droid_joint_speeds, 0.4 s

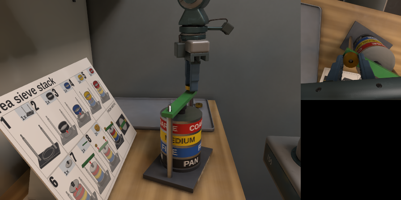R joints 17 -2 1 124 0 57 147, 390 -91 208, 0 0 -100, -30 95 0, 29. Torso joints 476. Base. Camera 406 553 397, 14 -93 -34, -99 -14 -3

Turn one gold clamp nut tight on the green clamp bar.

[0.00, 0.02, 0.00, -0.02, -0.01, 0.02, 0.02, 0.63, 0.000, 0.000, 0.000, 0.000]
